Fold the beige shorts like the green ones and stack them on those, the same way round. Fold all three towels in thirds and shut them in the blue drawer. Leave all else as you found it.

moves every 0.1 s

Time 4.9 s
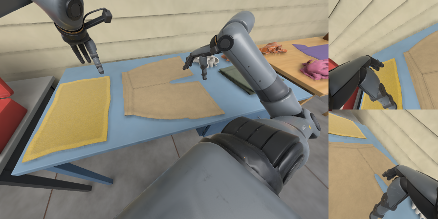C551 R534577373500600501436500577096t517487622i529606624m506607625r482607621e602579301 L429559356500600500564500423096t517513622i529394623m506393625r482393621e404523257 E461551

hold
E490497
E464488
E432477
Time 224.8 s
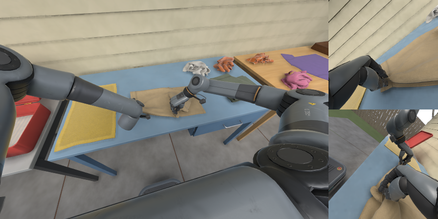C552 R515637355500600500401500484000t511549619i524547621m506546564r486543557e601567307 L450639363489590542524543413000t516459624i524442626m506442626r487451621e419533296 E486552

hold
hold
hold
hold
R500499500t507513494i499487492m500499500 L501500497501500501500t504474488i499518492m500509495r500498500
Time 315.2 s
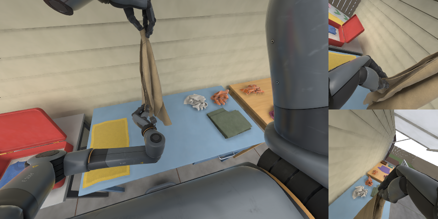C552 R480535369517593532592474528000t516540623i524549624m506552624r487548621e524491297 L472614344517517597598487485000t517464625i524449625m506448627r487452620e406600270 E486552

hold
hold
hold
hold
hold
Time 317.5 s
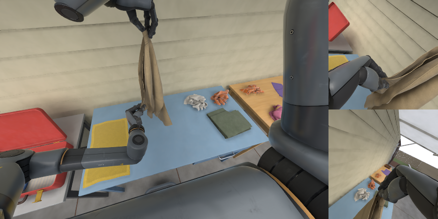C552 R482536369516592535587471539000t516540623i524549624m506552624r487548621e529488296 L467613345541520589591491460000t517464625i524449625m506448627r487452620e390586266 E486552

R505502501500494499500 L489495502499515503500m500512493
R506501501500493498500 L489494502500515504500
R505502500501493498500t505527488 L488494502500515503500
R505502499501494499500 L488494502499515503500
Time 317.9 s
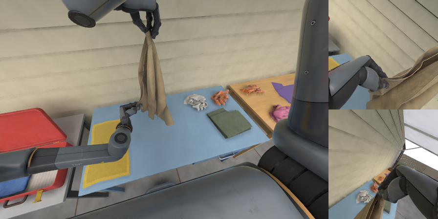C552 R484537370514592537582468547000t516540623i524549624m506552624r487548621e534487295 L462610345558523578581495441000t517464625i524449625m506448626r487452620e380573259 E486552

R505502500500494499500 L487493502499515503500
R505502501500493498500 L488493502500515503500
R506503501501494498500 L488493503500516504500
R506503500501494499500 L488493503499516504500
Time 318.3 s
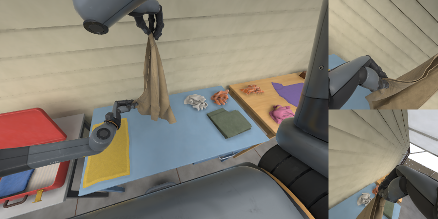C552 R486538370513591539577466554000t516540623i524549624m506552624r487548621e539485295 L458608346573527562565498424000t517464625i524449625m506448626r487452620e374561251 E486552

R506503500501493499500 L488492503499515503500
R506504500500493498500 L489491503500515503500
R506504501500494498500e507499500 L489492503500515503500e497488488
R505503501501495499500e512502504 L489494503499513503500e498489493
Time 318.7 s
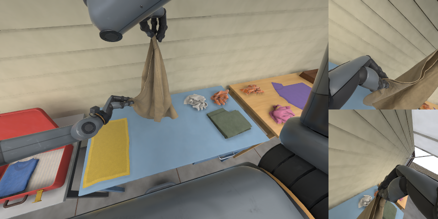C552 R488540371512591541570464561000t515540623i524549624m506552624r487548621e543485294 L453605347584531544547500412000t517464625i524449625m506448626r487452620e372555245 E486552

R504502500501495499500e514503506 L491495503499511503500e500485499
R504503501500495499500e512503504 L491495503500509503500e501480504
R506504501500493498500 L490493504503506507500e501484501
R508505500501491498500 L489491503507503510500
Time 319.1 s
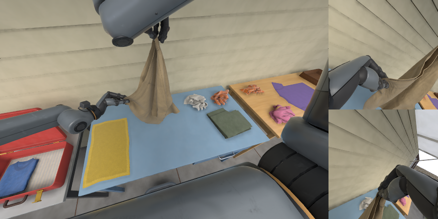C552 R490542371510590542564462567000t515540623i524549624m506552624r487548621e549485296 L449602347587536534535504406000t517464625i524449625m506449626r487452620e372548244 E486552

R508506500501490498500e521504505 L490489501510502511500
R508507500501490497500e524509510 L489488500510501512500
R509509501501491498500 L489487501510501512500
R509511502500491498500 L489487502510501511500
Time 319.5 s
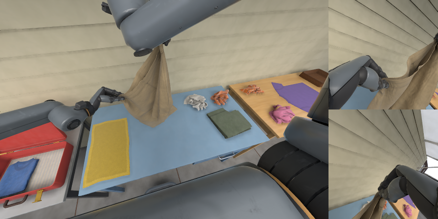C552 R493545372507589545552459575000t515541623i524549624m506552624r487548621e559488299 L443598349580546538531523408000t517464625i524449625m506449626r487452620e372546241 E486552

R509511502500490497500 L489487502510501511500
R509511501501490497500e522509504 L489487501510501511500
R509512501501490498500e524514508 L489487501510501511500
R508512501501490498500e522513506 L490487502510501512500
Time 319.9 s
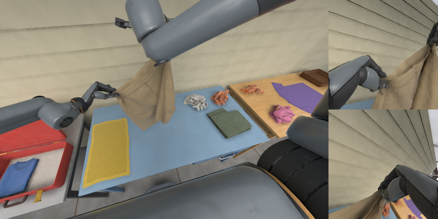C552 R497551373503589546539456581000t515541623i524549624m506552624r487548621e568492300 L438593349572553544524541412000t517464625i524449625m506449626r487452620e372544237 E486552

R507512501501490498500e519510502 L491488502510501512500
R506513500501490498500e519513504 L491488501510501511500
R505513500501490497500e521518507 L491489501506500512500
R505512500501490497500e522520507 L492489502502499513500
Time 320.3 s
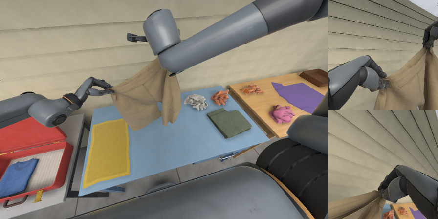C552 R499556374500588548525454585000t515541623i524549624m506553624r487548621e576498302 L433588351562560551514555418000t517464625i524449625m506449626r487452620e371541234 E486552

R505512500500490498500e521520505 L494489502499498513500
R505513501500490498500e519517502 L495489501498497514500
R505514500501489497500e517517501 L495489501497497515500
R504514500501489497500e518519502 L495489502496497515500
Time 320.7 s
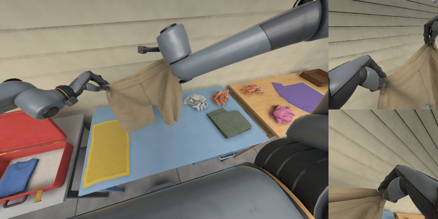C552 R501562374496587548509452587000t515541623i524548624m506553624r487548621e585506304 L430584351546573551505555416000t517464625i524449625m506449626r487452620e372536232 E486552

R503514500501490498500 L495489502496497514500
R503515500501490498500 L495491501496497514500
R503515500501489498500e515516498 L495490501496497515500e504489501
R503515500501489497500e516519498 L496490501496497515500
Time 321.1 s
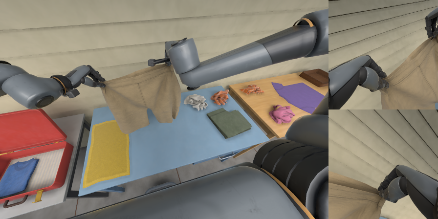C552 R502569374491587549494451587000t515541623i524548624m506553624r487548621e591513304 L427580352527584547498550413000t517464625i524449625m506449626r487452620e374530233 E486552

R504515500501490497500 L497491502496497515500
R503515500501490498500 L498492502496497514500
R502513500500492498500 L498492502497498512500
R501509500500494499500 L498494501498498508500
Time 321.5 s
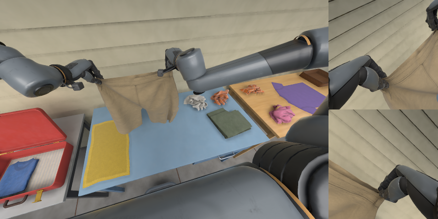C552 R503575374488587548480450584000t514541623i524548624m506553625r487548621e596518303 L425577353508590543492544410000t517464625i524449625m506449626r487452620e374528236 E486552

R500504500 L498497500499499504500
R500501500500499500500
hold
hold
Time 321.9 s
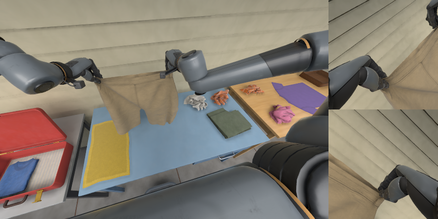C552 R503576374487587548477450584000t514541623i524548624m506553625r487548621e597519303 L425576354504590542492543410000t517464625i524449625m506449626r487452620e375527237 E486552

hold
hold
hold
hold
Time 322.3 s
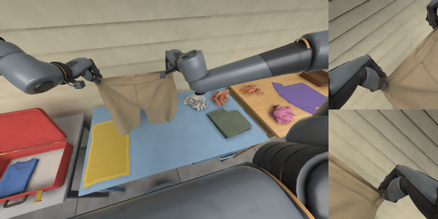C552 R503576374487587548477450584000t514541623i524548624m506553625r487548621e597519303 L425576354504590542492543410000t517464625i524449625m506449626r487452620e375527237 E486552

hold
hold
hold
hold
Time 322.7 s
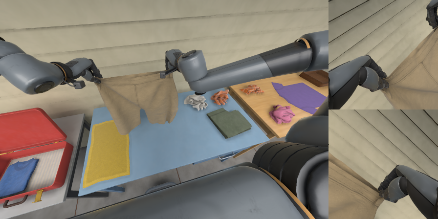C552 R503576375487587548477450584000t514541623i524548624m506553625r487548621e597519303 L425576354504590542492543410000t517464625i524449625m506449626r487452620e375527237 E486552

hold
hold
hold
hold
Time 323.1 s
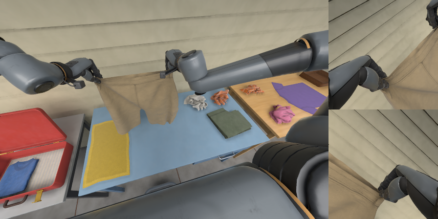C552 R503576374487587548477450584000t514541623i524548624m506553625r487548621e597519303 L425576354504590542492543410000t517464625i524449625m506449626r487452620e375527237 E486552

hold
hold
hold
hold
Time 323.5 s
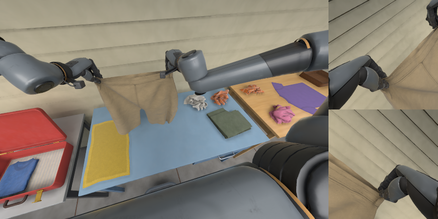C552 R503576374487587548477450584000t514541623i524548624m506553625r487548621e597519303 L425576354504590542492543410000t517464625i524449625m506449626r487452620e375527237 E486552

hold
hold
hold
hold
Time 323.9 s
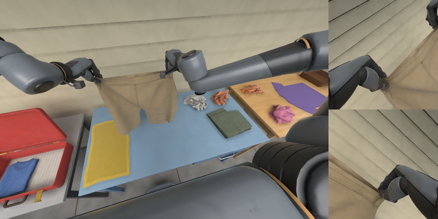C552 R503576374487587548477450584000t514541623i524548624m506553625r487548621e597519303 L425576354504590542492543410000t517464625i524449625m506449626r487452620e375527237 E486552

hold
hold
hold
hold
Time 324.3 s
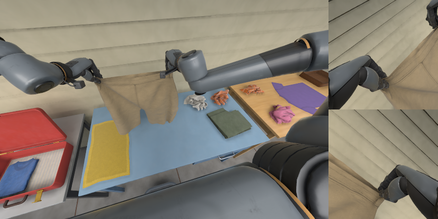C552 R503576374487587548477450584000t514541623i524548624m506553625r487548621e597519303 L425576354504590542492543410000t517464625i524449625m506449626r487452620e375527237 E486552

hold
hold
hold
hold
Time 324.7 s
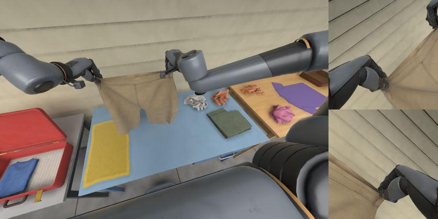C552 R503576374487587548477450584000t514541623i524548624m506553625r487548621e597519303 L425576354504590542492543410000t517464625i524449625m506449626r487452620e375527237 E486552

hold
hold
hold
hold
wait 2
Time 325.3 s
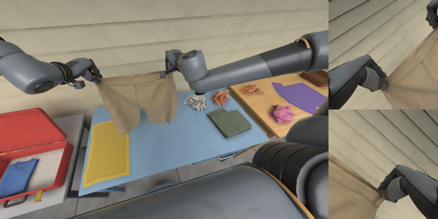C552 R503576374487587548477450584000t514541623i524548624m506553625r487548621e597519303 L425576354504590542492543410000t517464625i524449625m506449626r487452620e375527237 E486552

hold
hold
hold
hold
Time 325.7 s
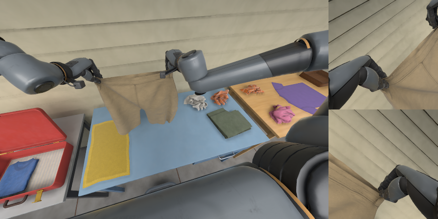C552 R503576374487587548477450584000t514541623i524548624m506553625r487548621e597519303 L425576354504590542492543410000t517464625i524449625m506449626r487452620e375527237 E486552

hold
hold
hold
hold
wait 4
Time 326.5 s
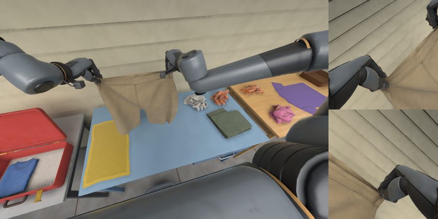C552 R503576374487587548477450584000t514541623i524548624m506553625r487548621e597519303 L425576354504590542492543410000t517464625i524449625m506449626r487452620e375527237 E486552

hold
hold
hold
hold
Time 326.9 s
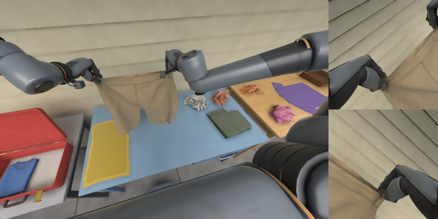C552 R503576374487587548477450584000t514541623i524548624m506553625r487548621e597519303 L425576354504590542492543410000t517464625i524449625m506449626r487452620e375527237 E486552

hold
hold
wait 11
B498500500
B488500500
